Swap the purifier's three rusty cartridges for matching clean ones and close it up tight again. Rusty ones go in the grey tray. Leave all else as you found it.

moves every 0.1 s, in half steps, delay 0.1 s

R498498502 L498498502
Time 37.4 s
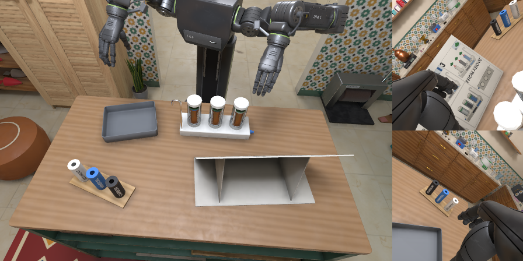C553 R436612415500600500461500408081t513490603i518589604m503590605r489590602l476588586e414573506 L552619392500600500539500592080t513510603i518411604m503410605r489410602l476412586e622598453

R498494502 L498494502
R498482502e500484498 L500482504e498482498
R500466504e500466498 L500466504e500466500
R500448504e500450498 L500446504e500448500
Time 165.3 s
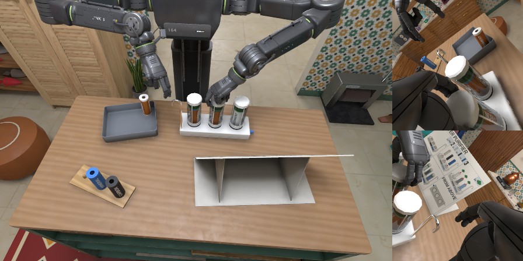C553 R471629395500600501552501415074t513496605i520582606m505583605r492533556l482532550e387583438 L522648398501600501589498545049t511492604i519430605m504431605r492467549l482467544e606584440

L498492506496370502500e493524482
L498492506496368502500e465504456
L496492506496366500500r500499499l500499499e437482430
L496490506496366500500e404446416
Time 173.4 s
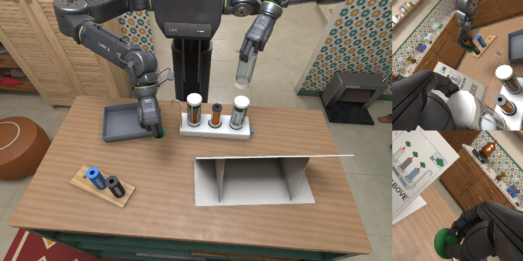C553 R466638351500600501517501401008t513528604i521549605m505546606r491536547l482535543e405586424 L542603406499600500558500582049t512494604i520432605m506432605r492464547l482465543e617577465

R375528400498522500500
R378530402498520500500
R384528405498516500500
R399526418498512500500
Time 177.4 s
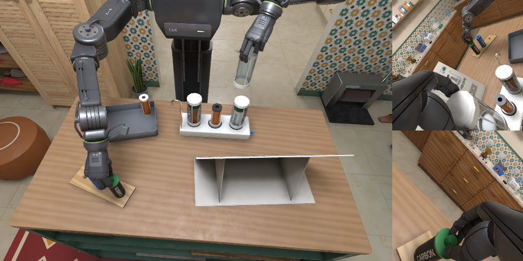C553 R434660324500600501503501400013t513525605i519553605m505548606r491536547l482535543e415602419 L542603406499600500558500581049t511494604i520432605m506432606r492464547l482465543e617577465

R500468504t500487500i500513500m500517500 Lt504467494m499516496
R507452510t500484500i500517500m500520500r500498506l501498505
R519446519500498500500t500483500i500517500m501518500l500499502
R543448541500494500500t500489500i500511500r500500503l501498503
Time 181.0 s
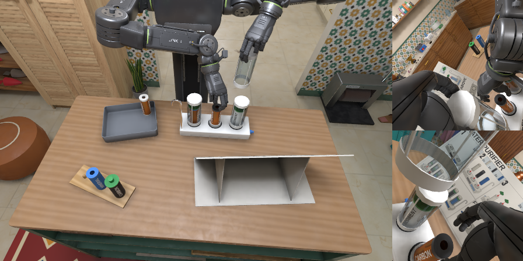C553 R521651398499600500544500410052t513506605i520572606m506570606r491534555l482533550e437590415 L542603406499600500558500581049t513494604i520432605m505432606r492464547l482465543e617577465

R498558502t500504500i500496500m500494500 L498496502
R498538502t500504500i500496500m500494500
R498518504500498500500t500504500i500495500m500494500
Rt500504500i500495500m500494500
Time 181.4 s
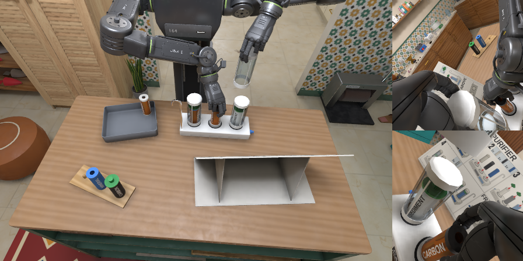C553 R521661398499600500544500410042t513511605i520567606m506563606r491534555l482533550e438595415 L542603406499600500558500581049t513494604i520432605m505432606r492464547l482465543e617577465

Rt500504500i500494500m500494500
Rt500504500i500494500m500494500
Rt500499500i500494500m500499500
Rt500501500i500499500m500498499
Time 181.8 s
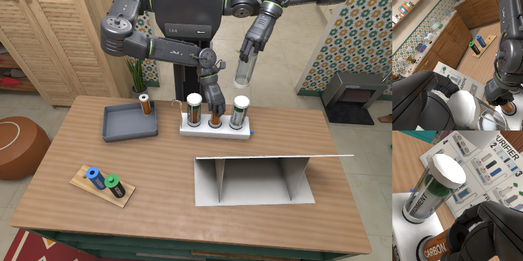C553 R521661398499600500545500410034t513513605i520561606m506559606r491534555l482533550e438595415 L542603406499600500558500581049t513494604i520432605m505432606r492464547l482465543e617577465

R498500502t501514497i500494498m499493497r500500499l500500499
Rt502526494i499490497m499488495r500500497l500500498
Rt503534489i498485495m499484493l501500498
R498486502t502532490l501500498
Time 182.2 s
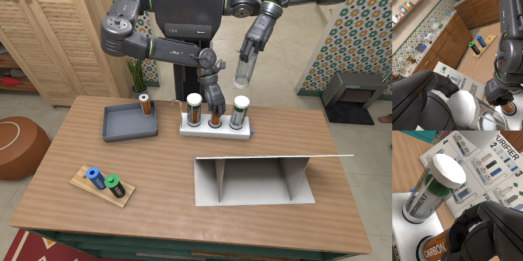C553 R521661398499600500545501410031t513515604i520559605m505558605r491534554l482533549e438595415 L542603406499600500558500581049t513494604i520432605m505432606r492464547l482465543e617577465

R498464502i498483495m500483494r500500498l501501498
R498428502r500500498
R494392502m500484494r500500498l500500498e488432507
R488360503500498498500
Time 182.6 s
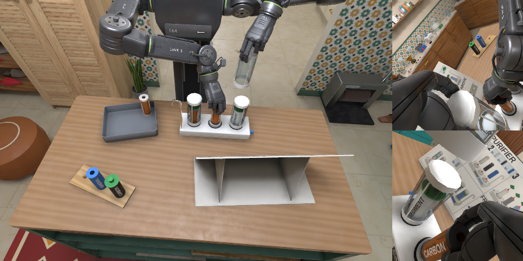C553 R521654398499600500545500410031t513515605i520559605m506557606r491534551l482534547e436589415 L542603406499600500558500581049t513494604i520432605m505432606r492464547l482465543e617577465

R478342505t503532489i498485495r500500498l500500498e465396520
R462340508500496500500e454388531
R444346510500494500500e438394540
R425368513500490500500r500501498l500501498
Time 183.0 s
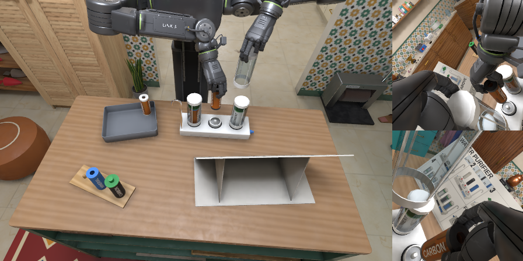C553 R518633398500600500545500411031t513515604i520559605m506557606r492534550l482534545e432577418 L542603406499600500558500581049t513494604i520432605m505432606r492464547l482465543e617577465

R405396516500486500500
R385432517500482500500
R367466518502478502500 Lt501467494
R353498519502474502500e350534566
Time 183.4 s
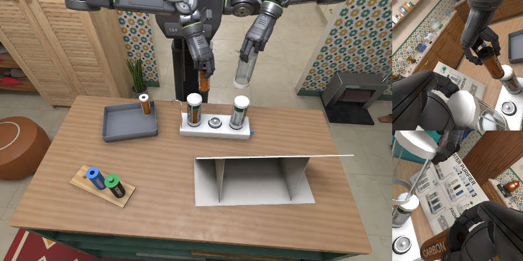C553 R502613400500600499553499415030t513515604i520559605m506557606r492535548l482535543e410568427 L542603406499600500558500581049t513494604i520432605m505432606r492464547l482465543e617577465

R343526522502468502500r500501499e343562578 L498498502500500498500
R337544524500466500500
R335554525500464500500
R335560524500464500500
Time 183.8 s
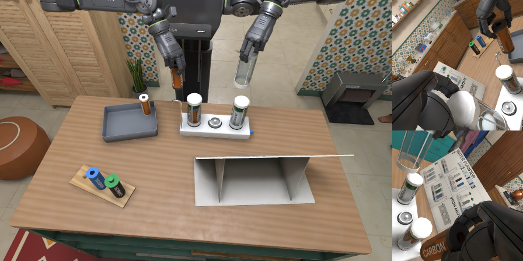C553 R477617403500600499567500426030t513515604i520559605m506557606r492536547l482535543e384579441 L542603406500600500558500581049t511494604i520432605m505432606r492464547l482465543e617577465

R337562524502464502500 Lt503466493
R339564524502466502500
R339568524502466502500
R341572524500468502500
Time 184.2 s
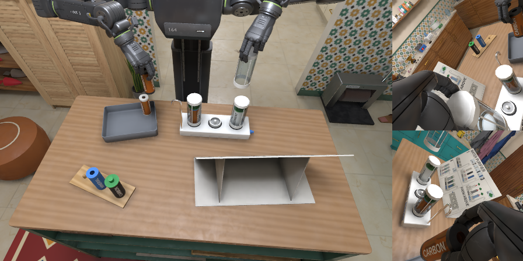C553 R450627407500600500580500441030t513515604i520559605m506557606r492536547l482535543e368591464 L542603406500600500558500581049t511494604i520432605m505432606r492464547l482465543e617577465

R343576524500472502500
R349582522500476500500
R361588521500480500500
R385588517500484502500
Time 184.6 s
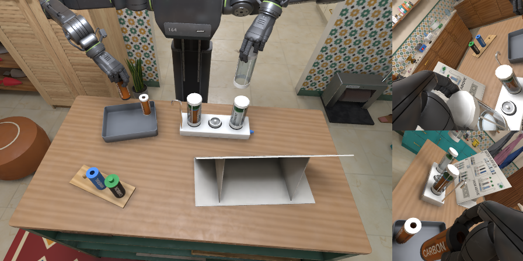C553 R428638410500600500588500453030t513515604i520559605m506557606r492536547l482535543e364595479 L542603406500600500558500581049t511494604i520432605m505432606r492464547l482465543e617577465

R421580513
R454560509 Lt504467493
R478534505500498502500
R492514504
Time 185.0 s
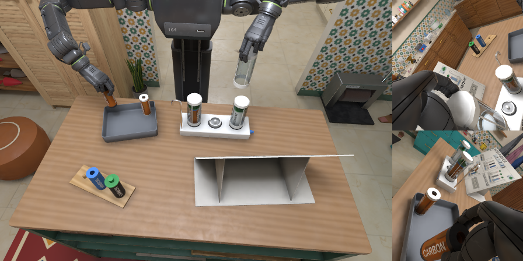C553 R412652412500600500591500459030t513515604i520559605m506557606r492536547l482535543e363598487 L542603406500600500558500581049t512494604i520432605m505432606r492464547l482465543e617577465

hold
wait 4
R502498502
R504498502
hold
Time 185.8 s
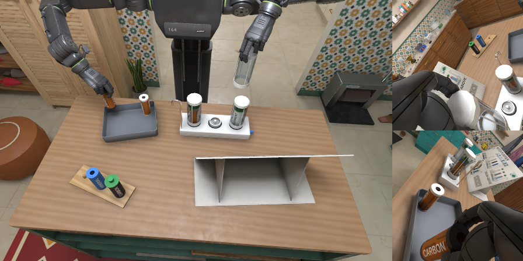C553 R412654412500600500591500460030t513515604i520559605m506557606r492536547l482535543e363598487 L542603406500600500558500581049t513494604i520432605m505432606r492464547l482465543e617577465

hold
hold
R502518502
R502538502
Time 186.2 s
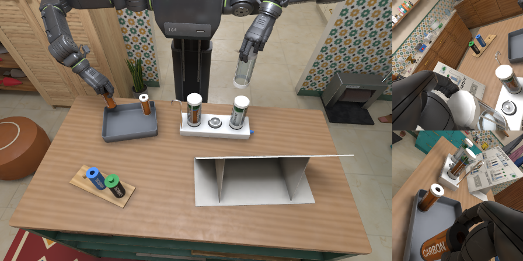C553 R412654412500600500591500460030t513515604i520559605m506557606r492536547l482535543e363598487 L542603406500600500558500581049t513494604i520432605m505432606r492464547l482465543e617577465

R500564502
R500578504
R500572504
R500556504500500500500
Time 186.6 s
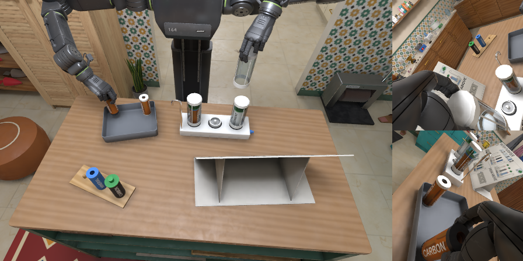C553 R412666412500600500592500460030t513515604i520559605m506557606r492536547l482535543e363600484 L542603406500600500558500581049t513494604i520432605m505432606r492464547l482465543e617577465

R500532504
R500514502t501532489
hold
hold
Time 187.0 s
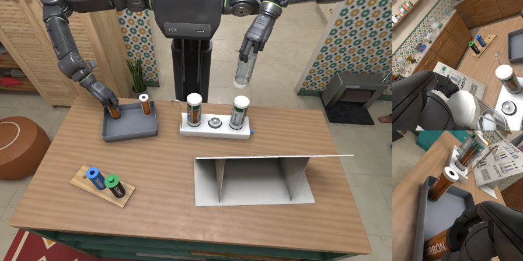C553 R412670412500600500592500460030t513515604i520559605m506557606r492536547l482535543e364600483 L542603406500600500558500581049t513494604i520432605m505432606r492464547l482465543e617577465

hold
Rt501517496i499492498m500492497
Rt501500500i500500501m500499500
R500498502500498500500t500499500i500501500m500501500
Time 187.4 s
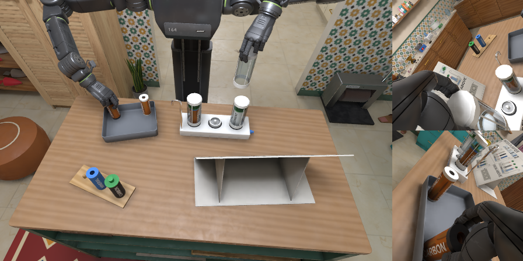C553 R412670412500600500592500460032t512514604i520559605m506558606r492536547l482535543e364600483 L542603406500600500558500581049t513494604i520432605m505432606r492464547l482465543e617577465

Rt500499500i500502500m500501500
Rt500499500i500502500m500502500
R502496502t500498500i500503500m500503500
R502476502t500494500i500508500m500511499r500500502l500500501
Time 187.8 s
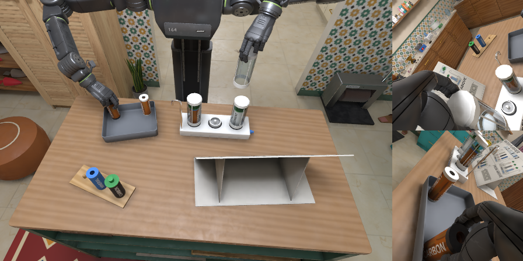C553 R412670412500600500592500460036t513512605i520562606m506560606r492536547l482535543e364600483 L542603406500600500558500581049t513494604i520432605m505432606r492464547l482465543e617577465

R502454502t500490500i500513500m500514499r500499503l500498505
R503440492500502500500t500487500i500516500m500517500r500498506
R507438478500506500500t500491500i500511500m500511500l500499502
R516446439500516500500r500500503l501500501e505490454 Le500500500
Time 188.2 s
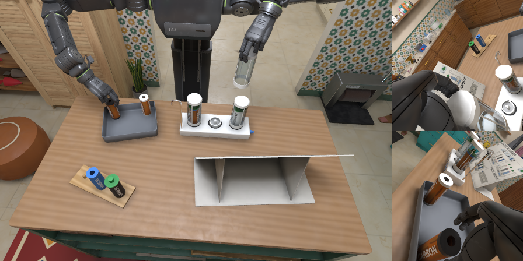C553 R413662411500600500591500459066t512500605i520578606m506578606r492534552l481533547e363599484 L542603406500600500558500581049t513494604i520432605m505432606r492464547l482465543e617577465

R526454402500528500500r500500502l501500501 Lt501467493m500516495
R534462368500542500500r500500502l501500503
R538468347500554500500l500500501
R542472337498566500500r500500502l500500502
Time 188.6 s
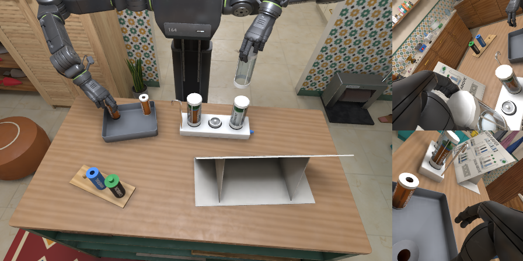C553 R417655392500600501581501442069t512498605i520579606m506580605r492534555l482533549e366598469 L542603406500600500558500581049t512494604i520432605m506432606r492464547l482465543e617577465

R546474335498572500500r500500501e556484370
R545476333496576500500e570480369
R545480333496578502500e586478366
R545484333496576502500e602480369
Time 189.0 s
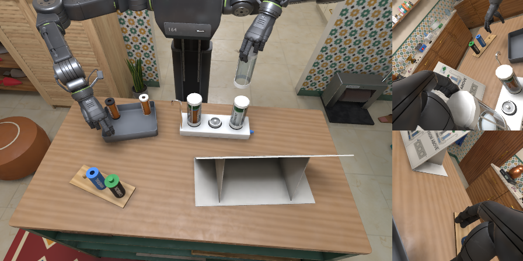C553 R424652364500600502551502414069t512498605i520579606m506580605r492534556l482533550e377595448 L542603406500600500558500581049t512494604i520432605m506432606r492464547l482465543e617577465

R545484333496574502500
R544488337496566502500
R540492345494558502500
R534500372494542502500 Lt503466493
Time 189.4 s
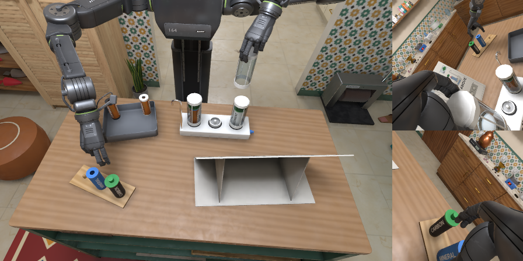C553 R431650337500600502515502401069t512498605i520579606m506580605r492534556l482533550e398594427 L542603406500600500558500581049t512494604i520432605m506432606r492464547l482465543e617577465

R526506406496530500500
R515506447
hold
hold
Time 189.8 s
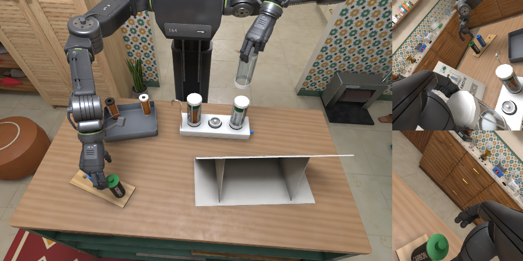C553 R435650324501600501503501400069t512498605i520579606m506580605r492534556l482533550e413597419 L542603406500600500558500581049t512494604i520432605m506432606r492464547l482465543e617577465

R498502500
hold
hold
hold
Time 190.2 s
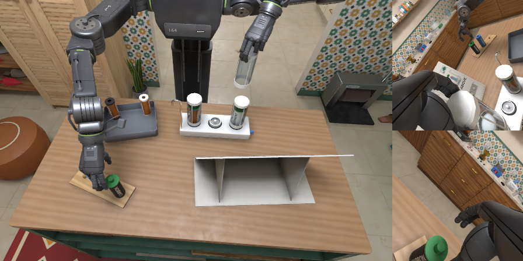C553 R435651324500600501502501400069t512498605i520579606m506580605r492534556l482533550e414598419 L542603406500600500558500581049t512494604i520432605m506432606r492464547l482465543e617577465

R498518506t500504500i500496500m500495500
R498536506 L498498504
R498564506t500504500
R500580504t500504500i500497500m500495500e522540497
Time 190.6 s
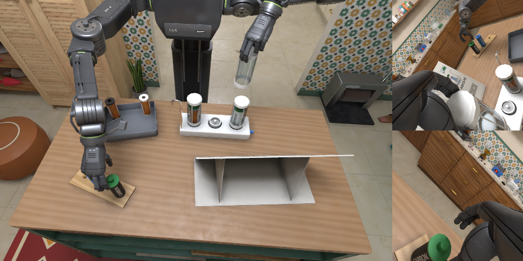C553 R435654324500600501502501400061t513502605i520576606m506576605r492534556l482533550e414599419 L542603406500600500558500581049t512494604i520432605m506432606r492464547l482465543e617577465

R500582504t500504500i500496500m500495500
R498570504t500504500m500495500 Lt504466493
R498544504t500504500i500496500m500495500
R498522504t500504500i500496500m500495500
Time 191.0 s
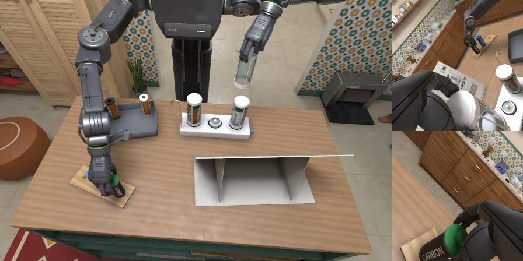C553 R435668324500600501502501400052t513506605i520572606m506570606r492534556l482533550e418606419 L542603406500600500558500581049t513494604i520432605m506433605r492464547l482465543e617577465

Rt500504500i500496500m500495500
Rt500504500i500496500m500494500
R500498504500498500500t500504500i500495500m500494500
Rt500504500i500495500m500494500
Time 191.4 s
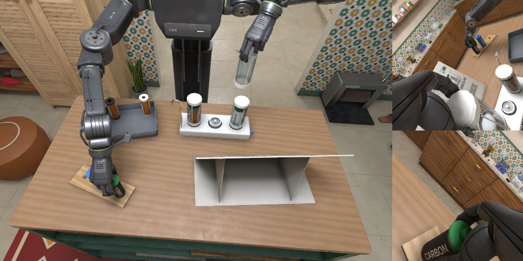C553 R435669324500600501502501400041t513511605i520567606m506563606r492534556l482533550e418607419 L542603406500600500558500581049t513494604i520432605m506433605r492464547l482465543e617577465

Rt500504500i500495500m500494500
Rt500504500i500494500m500494500
Rt500499500i500494500m500500499
Ri500494500
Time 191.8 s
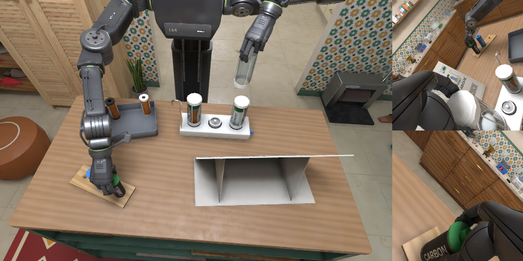C553 R435669324500600501503501400035t513512605i520560606m506559606r492534556l482533550e418607419 L542603406500600500558500581049t513494604i520432605m506433605r492464547l482465543e617577465

hold
Rt501514498i499495498m499492498r500500499l500500499 Lt501466493m500515496
Rt502525495i499491497m499488497r500500497l500500498
Rt501518497i499494498m500492498l501500498
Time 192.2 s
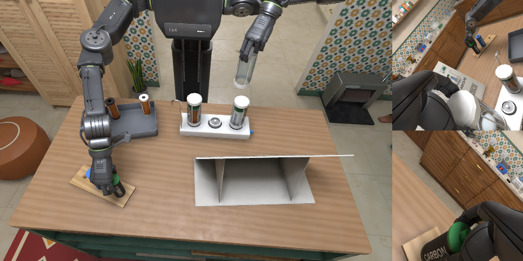C553 R435669324500600501503501400032t513513605i520558605m505558605r492534555l482533549e418607419 L542603406500600500558500581049t513494604i520432605m506433605r492464547l482465543e617577465

R496498506t501519496i499492498m500491497l501500498
Rt501522495i499490497m500489496r500500498l501501498
R496498506t501524494i499489497m499488496r500500498
Rr500500498l500500498
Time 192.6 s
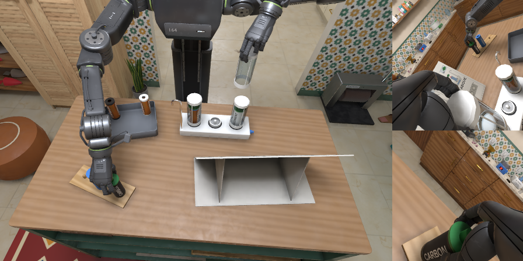C553 R435669324500600501503501400031t513514605i521558605m505558605r492534552l483534547e418607419 L542603406500600500558500581049t513494604i520432605m506433605r492464547l482465543e617577465

Rt502524494i498489497m499487496r500500498l500500498
Rt502525494r500500498
Rt502525493i498488497m500487495r500500498l500500498
R498488504t502526493m500486495r500501498
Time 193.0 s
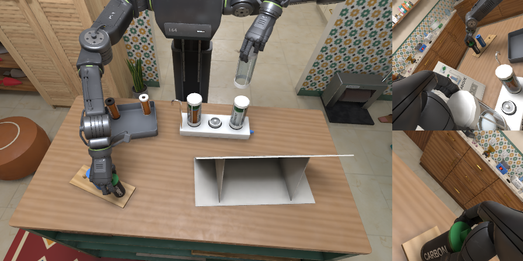C553 R435669324500600501503501400031t513514605i520558605m505558605r492534549l482533545e417607419 L542603406500600500558500581049t513494604i520432605m506433605r492464547l482465543e617577465

R498468504t502527492l500501498
R507448512i498487496m500486494
R521440523498498500500t502528492m500485494r499501499
R547436543498496500500t502529491i498485495m500484493l500501499
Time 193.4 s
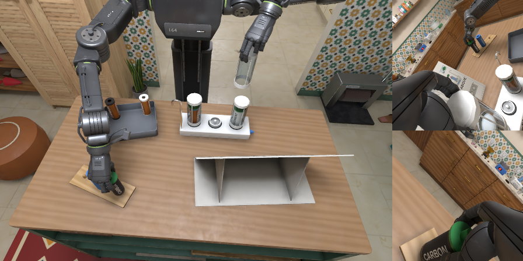C553 R436663325500600500503500400031t513514604i520558605m505558605r492535548l482534543e414603420 L542603406500600500558500581049t513494604i520432605m506433605r492464547l482465543e617577465

R574436567500492500500t502531490e455440517 Le498498496
R598436588502488500500m499484493r500501499e461434517
R613440603502486500500
R621444609502482500500
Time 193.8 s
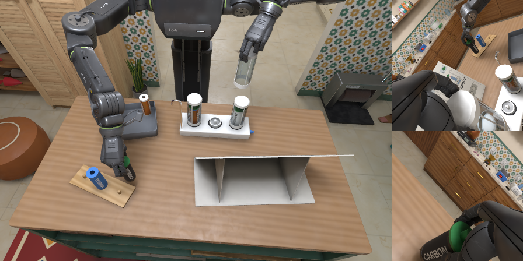C553 R450653337499600500509500400031t513514604i520558605m506558605r491536547l482535542e407593423 L542603406500600500558500581049t513494604i520432605m506433605r492464547l482465543e617577465

R625448612502480500500
R627452612502480498500
R627456612502478498500e522460495
R629458612502478498500
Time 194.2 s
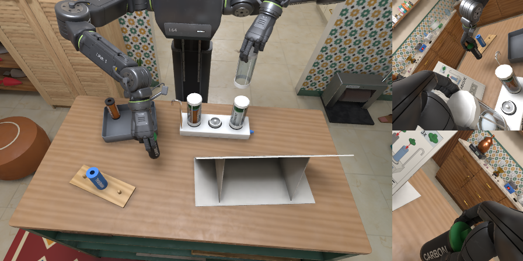C553 R470645355500600499519500402031t513515604i520558605m506558605r491536547l482535542e406586423 L542603406500600500558500581049t513494604i520432605m506433605r492464547l482465543e617577465

R629464614502476500500
R632468616502476500500
R630474616502478500500
R632482616502478500500e575478479
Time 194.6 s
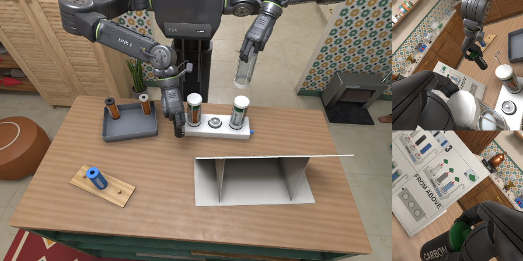C553 R492639373500600500532500405031t513515604i520558605m506558605r491536547l482535542e414581421 L542603406500600500558500581049t513494604i520432605m506433605r492464547l482465543e617577465

R632492616502480500500
R625506610502482500500
R617526603502486500500
R591544582500490498500
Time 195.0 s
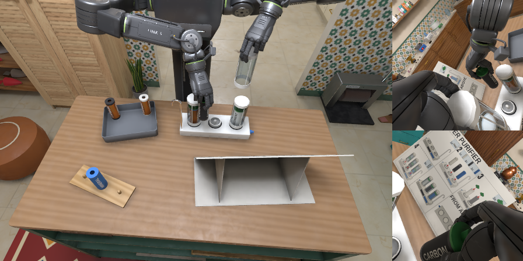C553 R513640391499600500541501409031t513515604i520558605m506558605r491536547l482535542e429579417 L543603406500600500558500581049t513494604i520432605m506433605r492464547l482465543e617577465

R562556558e565528488
R532550534500496498500
hold
hold
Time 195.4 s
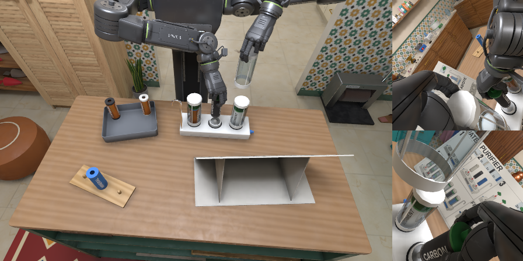C553 R521648398500600500544500410031t513515604i520558605m506558605r491536547l482535542e437583416 L542603406500600500558500581049t513494604i520432605m506433605r492464547l482465543e617577465

R498502504
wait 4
R496498500
hold
Ri498486496m499483493
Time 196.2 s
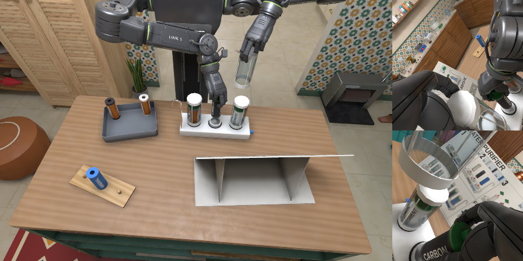C553 R521648398500600500544500410031t513515604i520558605m506558605r491536547l482535542e437584416 L542603406500600500558500581049t513494604i520432605m506433605r492464547l482465543e617577465

R498498500
hold
hold
hold
R500520502
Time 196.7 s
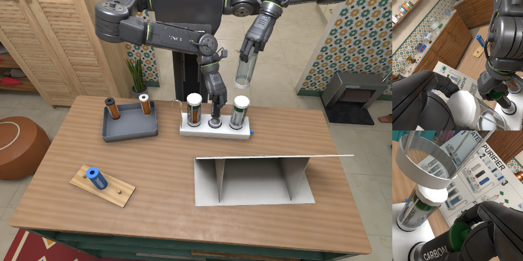C553 R521648398500600500544500410031t513515604i520558605m505558605r491536547l482535542e437584416 L542603406500600500558500581049t513494604i520432605m506433605r492464547l482465543e617577465

R502540500
R502554500
R500552502
R498546502
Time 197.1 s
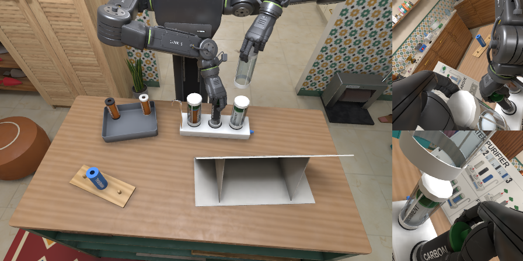C553 R522655398500600500544501410031t513515604i520558605m505558605r491536547l482535542e438589415 L542603406500600500558500581049t513494604i520432605m506433605r492464547l482465543e617577465

R498538504
R498526502
hold
hold
